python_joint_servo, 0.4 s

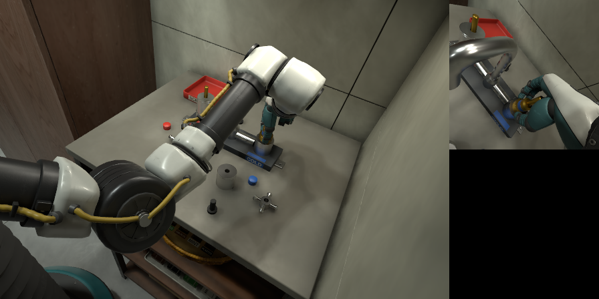R joints 40 35 71 45 -79 -25, 585 -463 77, 0 0 -100, 96 26 0, 25, tips 16 27 124, 24 67 125, 6 67 125, -10 43 56, -22 42 51. Torso joints 353. Base. Camera 73 -540 500, 68 23 -70, 43 -90 11
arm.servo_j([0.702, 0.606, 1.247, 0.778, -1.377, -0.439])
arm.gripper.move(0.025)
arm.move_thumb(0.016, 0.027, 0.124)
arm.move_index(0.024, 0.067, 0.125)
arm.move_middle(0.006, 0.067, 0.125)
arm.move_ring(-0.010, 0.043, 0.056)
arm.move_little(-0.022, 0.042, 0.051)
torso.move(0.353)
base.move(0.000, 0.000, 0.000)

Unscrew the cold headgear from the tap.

arm.servo_j([0.786, 0.614, 1.119, 0.892, -1.438, -0.696])
arm.gripper.move(0.028)
arm.move_thumb(0.016, 0.024, 0.124)
arm.move_index(0.024, 0.070, 0.125)
arm.move_middle(0.006, 0.070, 0.125)
arm.move_ring(-0.010, 0.042, 0.056)
arm.move_little(-0.021, 0.042, 0.051)
